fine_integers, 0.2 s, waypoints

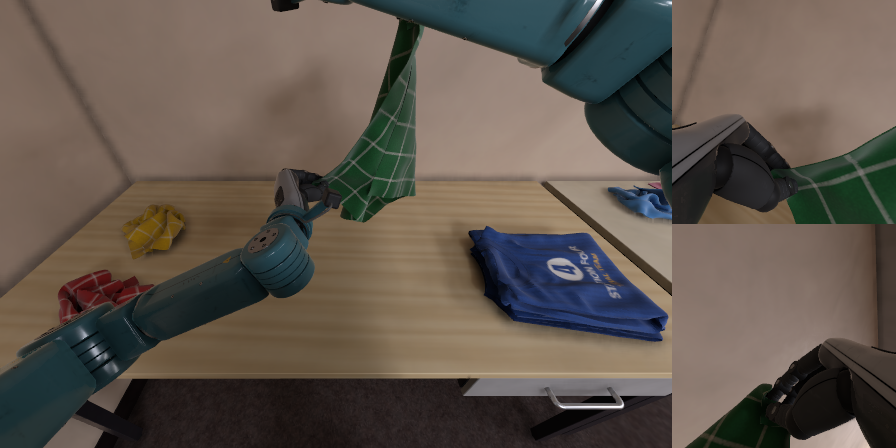R 626 -106 1345, 63 -46 -62, 51 -35 78, 0, tips 17 41 123, 23 56 125, 4 56 125. L 588 24 1089, 75 -57 -32, -65 -71 -25, 0, tips 14 -45 122, 17 -54 125, 4 -50 123. Base. Head 0 40. Camera 165 0 1342, 77 0 -64, 0 -100 0
62592,-10570,134475,20325,10548,4851,0,1691,4130,12265,2291,5608,12540,392,5576,12457,58790,2435,108900,21393,-10655,16795,0,1363,-4478,12228,1694,-5383,12488,392,-4955,12325,0,0,0,-13,6983

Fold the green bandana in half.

62003,-11496,133272,20654,11007,4694,14,1862,6323,11256,1991,3827,11742,444,4776,12052,58535,4283,109597,21733,-12076,15906,0,1872,-6574,11235,2005,-3604,11686,467,-4505,12076,1,0,0,-7,6982
